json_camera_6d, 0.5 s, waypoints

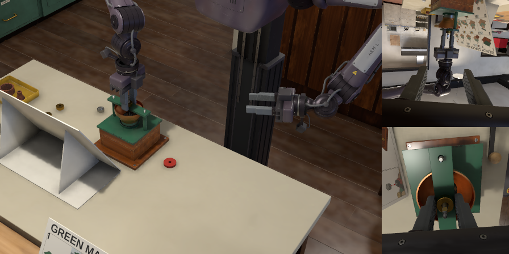R -189 -72 1712, -3 77 63, 56 -51 65, 28. L 177 -70 1627, -97 -6 22, -21 61 -76, 53. Base. Camera 1200, 3 -77 -63
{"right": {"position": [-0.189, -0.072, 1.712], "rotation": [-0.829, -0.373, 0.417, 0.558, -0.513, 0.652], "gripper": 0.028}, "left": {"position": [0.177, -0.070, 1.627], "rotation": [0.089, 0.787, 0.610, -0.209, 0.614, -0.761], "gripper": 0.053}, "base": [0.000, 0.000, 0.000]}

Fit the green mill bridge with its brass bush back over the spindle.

{"right": {"position": [-0.188, -0.071, 1.712], "rotation": [-0.829, -0.375, 0.415, 0.559, -0.513, 0.652], "gripper": 0.044}, "left": {"position": [0.177, -0.070, 1.627], "rotation": [0.090, 0.788, 0.610, -0.209, 0.613, -0.762], "gripper": 0.053}, "base": [0.000, 0.000, 0.000]}
